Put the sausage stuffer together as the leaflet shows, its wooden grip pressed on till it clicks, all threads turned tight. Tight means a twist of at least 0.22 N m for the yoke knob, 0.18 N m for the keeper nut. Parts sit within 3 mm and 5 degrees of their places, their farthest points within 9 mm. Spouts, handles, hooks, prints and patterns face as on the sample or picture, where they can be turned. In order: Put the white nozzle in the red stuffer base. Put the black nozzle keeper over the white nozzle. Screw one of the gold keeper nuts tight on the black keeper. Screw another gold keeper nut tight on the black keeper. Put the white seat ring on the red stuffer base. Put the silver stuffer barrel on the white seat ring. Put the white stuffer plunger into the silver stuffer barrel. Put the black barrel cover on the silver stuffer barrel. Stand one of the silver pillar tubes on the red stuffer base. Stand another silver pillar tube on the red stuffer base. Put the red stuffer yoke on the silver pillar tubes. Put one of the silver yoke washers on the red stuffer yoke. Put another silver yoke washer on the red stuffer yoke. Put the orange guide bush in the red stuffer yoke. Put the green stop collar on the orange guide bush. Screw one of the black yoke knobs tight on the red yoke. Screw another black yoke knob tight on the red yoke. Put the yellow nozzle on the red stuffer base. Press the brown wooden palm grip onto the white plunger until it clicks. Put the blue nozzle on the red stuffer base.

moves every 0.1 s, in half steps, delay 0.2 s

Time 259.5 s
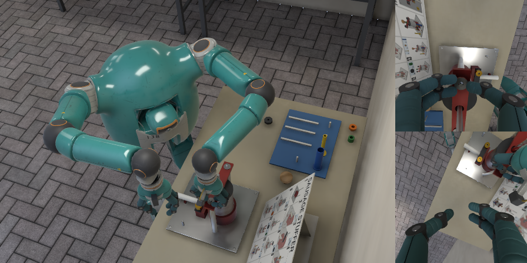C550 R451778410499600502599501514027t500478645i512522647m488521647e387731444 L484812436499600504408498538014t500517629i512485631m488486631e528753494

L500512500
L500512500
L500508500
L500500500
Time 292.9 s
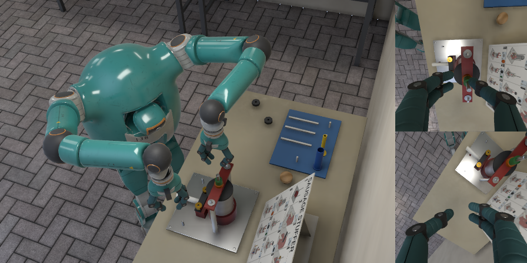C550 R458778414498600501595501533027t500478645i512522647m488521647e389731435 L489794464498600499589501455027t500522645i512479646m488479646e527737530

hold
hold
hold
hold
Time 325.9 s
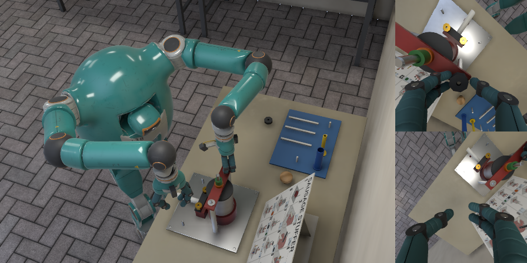C550 R461778415498600501592501538027t500478645i512522647m488521647e390731432 L498809471499600500470500595034t500525645i512474646m488473647e530762538

L498500499500382500500
L498500499500382500500
L498500499500382500500
L498500499500384500500e498486499
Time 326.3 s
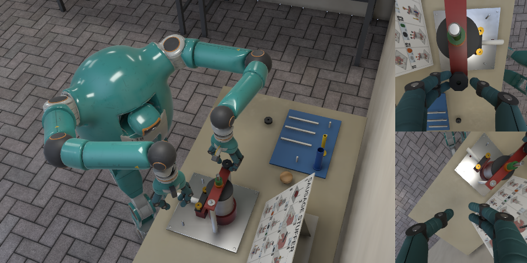C550 R461778415498600501592501538027t500478645i512522647m488521647e390731432 L497809471499600500407499537034t500525645i512474646m488473647e530761538

L498500499500384500500i500501499
L499500497500382500500
L501498498500382500500
L501500498500382500500i500502500
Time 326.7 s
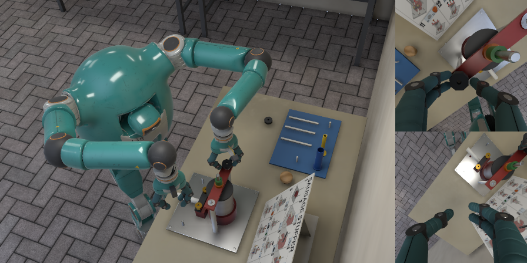C550 R461778415498600501592501538027t500478645i512522647m488521647e390731432 L497809471500600500413500451034t500525645i512474646m488473647e530758538

L502500496500382500500
L504500497500382500500t500501500i500500501
L503498499500384500500e498484504
L503498499500384500500
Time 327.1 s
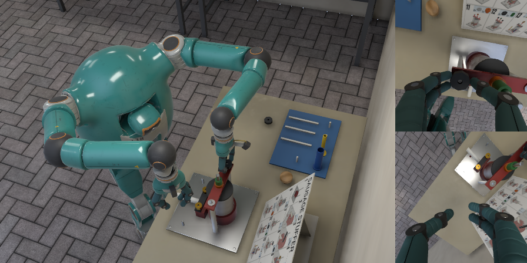C550 R461778415498600501592501538027t500478645i512522647m488521647e390731432 L497809470500600500483500401033t500525645i512475646m488473647e530757537

L504500502500382500500
L504502502500382500500
L504500502500384500500
L504500502500384500500t500501501
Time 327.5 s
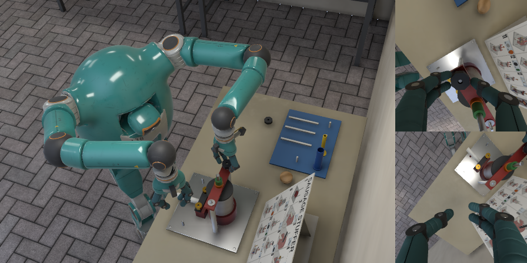C550 R461778415498600501592501538027t500478645i512522647m488521647e390730432 L498809470499600500566501425034t500526645i512475647m488473647e529755538

L501500503500384500500
L500500504500382500500t500497500i500504500m500505499e499482506
L501500503500382500500t500494500i500505500m500506500
L501498503500390500500i500505500m500506500
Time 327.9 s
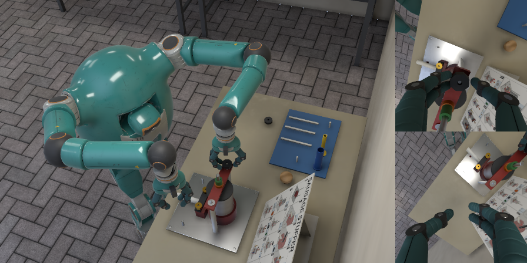C550 R461778415498600501592501538027t500478645i512522647m488521647e390731432 L499809470499600500600501503035t500526646i512475647m488473647e529753539

L501500503500432500500t500495500i500500499m500500499
L502500501500476500500t500493497i500506498m500507497
Lt500485494i500513496m500514495
Lt500480491i500518494m500520494
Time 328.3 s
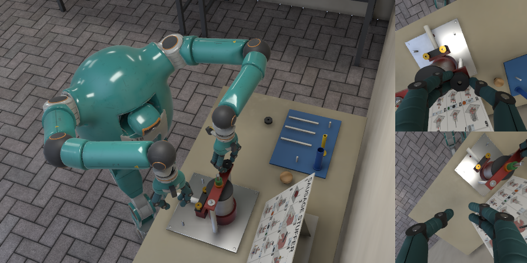C550 R461778415498600501592501538027t500478645i512522647m488521647e390731432 L498809471499600500572500569028t500522646i512477647m488476647e529750540

L500498500500508500500m500519494
L501498498500544500500i500517494
L502498496500584500500
L502498496500602500500
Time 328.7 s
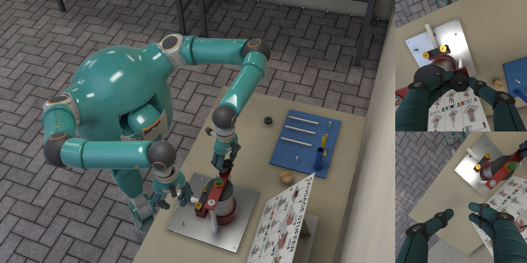C550 R461778415498600501592501538027t500478645i512522647m488521647e390731432 L498809471499600500573501569025t500520645i512479646m488477646e529750540

L500498496498606499500
L500498496498606499500
L497498496500606500500
L497498496500606500500e498502495
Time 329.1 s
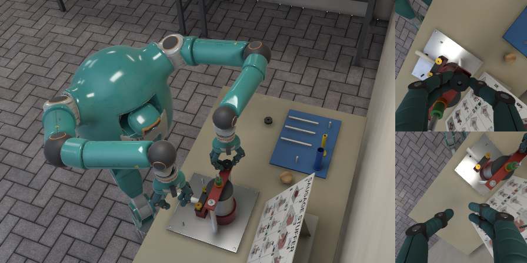C550 R461777415498600501592501538027t500478645i512522647m488521647e390731432 L499809471499600500600501505025t500520645i512479646m488477646e529753539

L496498495500606500500
L495498497500606500500
L495498497500606500500
L492498498500606500500
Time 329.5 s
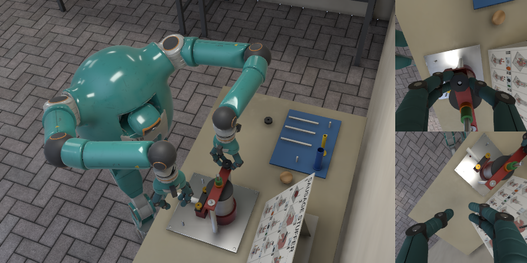C550 R461778415498600501592501538027t500478645i512522647m488521647e390731432 L499809470499600500573500432025t500520645i512479646m488477646e529754538

L491498500500606500500
L493498501500606500500
L492498503500606500500
L492498503500606500500
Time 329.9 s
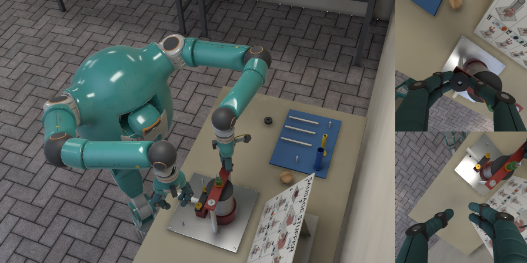C550 R461778415498600501592501538027t500478645i512522647m488521647e390731432 L498809470500600500503500400025t500521645i512479646m488478646e530757537

L492498503500606500500e500502500
L493498505502606501500
L493498505502604501500
L495498506502586501500
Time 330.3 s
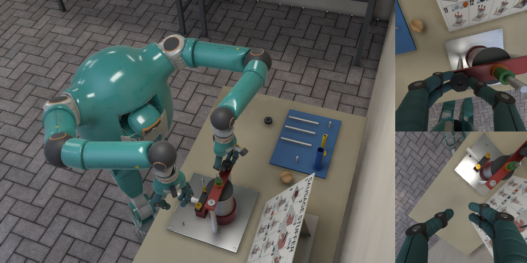C550 R461778415498600501592501538027t500478645i512522647m488521647e390731432 L498809470500600500431500428025t500520645i512479646m488477646e530758537

L495498506500568500500
L495498506500560500500
L496498507502558501500
L496498507502558501500
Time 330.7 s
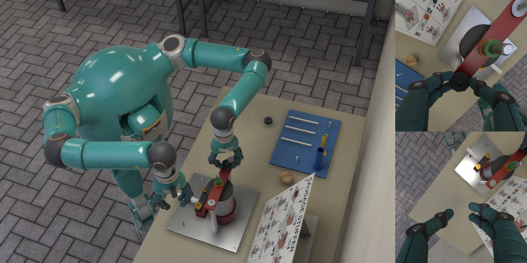C550 R461778415498600501592501538027t500478645i512522647m488521647e390731432 L497809470500600500401500485025t500520645i512479646m488477646e530760537

L496498507502558501500
L496498507502558501500
L497498505502556501500
L499498506500558500500
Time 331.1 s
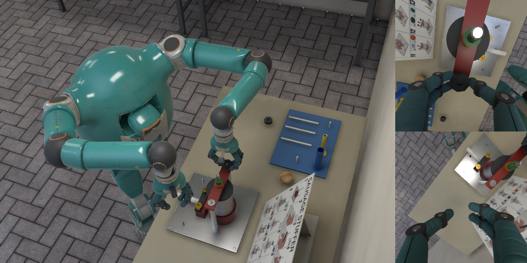C550 R461778415498600501592501538027t500478645i512522647m488521647e390731432 L497809471500600500404500528025t500520645i512479646m488477646e530761538

L499498506500558500500
L499498506502558501500
L499498506502558501500e499494502
L499498506500556500500
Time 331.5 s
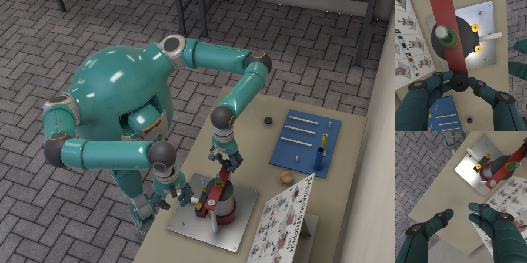C550 R461778415498600501592501538027t500478645i512522647m488521647e390731432 L498809471500600499425500566025t500520645i512479646m488477646e530762538

L500498504501556498500
L502498505503558499500
L502498505502558501500
L502498505500558500500
